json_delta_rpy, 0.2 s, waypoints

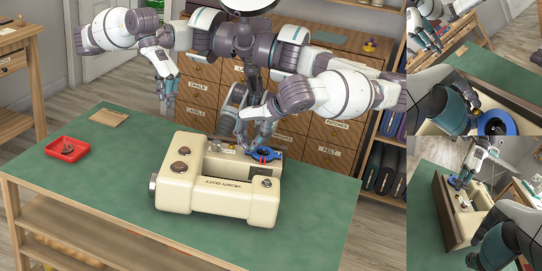R 688 -70 204, 0 -1 -100, 46 89 0, 5, tips 22 40 153, 24 77 155, 9 54 93. L 705 237 139, 2 -2 -100, 21 98 -2, 1, tips 17 -49 151, 33 -78 154, 8 -64 152. Base. Camera 1873 539 874, -80 -31 -52, -41 91 8

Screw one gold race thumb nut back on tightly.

{"right": {"position": {"x": -1.4, "y": 0.1, "z": 0.8}, "rotation": {"roll": 0.1, "pitch": 0.0, "yaw": 0.0}, "thumb": {"thumb_x": 0.2, "thumb_y": 0.1, "thumb_z": 0.0}, "middle": {"middle_x": 0.0, "middle_y": 0.1, "middle_z": -0.4}}, "left": {"position": {"x": -5.6, "y": -0.7, "z": -3.8}, "rotation": {"roll": 0.2, "pitch": 1.7, "yaw": -28.5}, "grip": 0.00, "thumb": {"thumb_x": 6.4, "thumb_y": -7.8, "thumb_z": -2.2}, "index": {"index_x": -1.1, "index_y": 8.0, "index_z": -2.3}, "middle": {"middle_x": 0.1, "middle_y": 1.7, "middle_z": -0.9}}}
